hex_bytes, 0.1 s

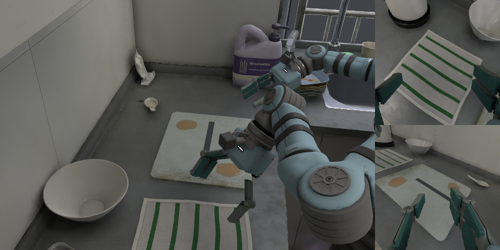R 202 564 970, -85 40 -34, -43 -16 89, 48. L 57 545 534, -54 81 -23, -46 -6 88, 120. Camera 680, 0 57 82, 100 -1 0

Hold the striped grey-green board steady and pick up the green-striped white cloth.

79C7EF8278008008009897BD7F9862800800800000
